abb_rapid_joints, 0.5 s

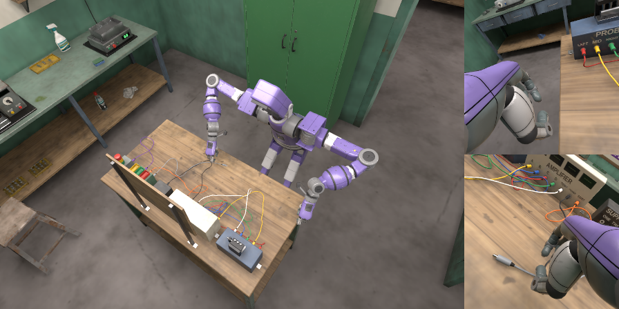R joints 78 102 -85 135 53 -26 38, 342 -306 877, -3 12 -99, 96 28 0, 8, tips 17 30 106, 18 63 108, 6 43 74, -10 40 66. L joints 113 97 -99 133 49 -54 79, 423 349 943, 10 -22 -97, -91 -42 0, 9, tips 17 -30 107, 18 -64 108, 6 -44 74, -10 -41 66. Torso joints 424. Base. Camera 1067 538 2427, -43 -40 -81, -60 79 -8
T_ROB_R: MoveAbsJ [77.8,102.3,-84.6,135.3,52.8,-26.0,38.2], vmax, fine, tool0;
T_ROB_R: g_MoveTo 8.3;
T_ROB_R: Set_thumb [17.2,30.1,106.3];
T_ROB_R: Set_index [18.1,63.3,107.9];
T_ROB_R: Set_middle [6.5,43.5,74.0];
T_ROB_R: Set_ring [-10.0,40.2,65.8];
T_ROB_L: MoveAbsJ [112.8,97.1,-99.4,132.5,48.9,-53.8,79.1], vmax, fine, tool0;
T_ROB_L: g_MoveTo 9.0;
T_ROB_L: Set_thumb [17.3,-29.9,106.6];
T_ROB_L: Set_index [17.8,-64.2,107.6];
T_ROB_L: Set_middle [6.1,-43.7,74.1];
T_ROB_L: Set_ring [-9.7,-40.5,66.0];
Set_torso [424.0];
Set_base [0.0,0.0,0.0];

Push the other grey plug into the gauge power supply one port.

T_ROB_R: MoveAbsJ [79.1,97.9,-90.7,137.2,36.2,-28.4,52.6], vmax, fine, tool0;
T_ROB_R: g_MoveTo 11.2;
T_ROB_R: Set_thumb [17.2,28.1,106.3];
T_ROB_R: Set_index [17.1,65.3,107.9];
T_ROB_R: Set_middle [6.5,43.5,74.1];
T_ROB_R: Set_ring [-9.9,40.2,65.3];
T_ROB_L: g_MoveTo 8.9;
T_ROB_L: Set_thumb [17.4,-29.5,106.4];
T_ROB_L: Set_index [17.3,-64.5,107.5];
T_ROB_L: Set_middle [6.0,-43.9,74.3];
T_ROB_L: Set_ring [-9.8,-40.5,66.1];
